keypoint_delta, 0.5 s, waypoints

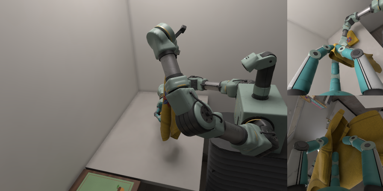R 59 646 884, -5 23 -97, 100 0 -5, 40, tips 0 -27 147, 24 14 147, -25 15 146. L 89 266 864, 20 47 86, 91 23 -34, 0, tips 0 8 148, 6 -5 148, -8 -4 148. Base. Camera 871, -5 48 88, 100 10 0

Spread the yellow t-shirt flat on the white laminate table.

R497499496521499498485499501t500510500i491495500m507495500 L500500500545511484455488517t500468476i462524461m540522461 B501501500
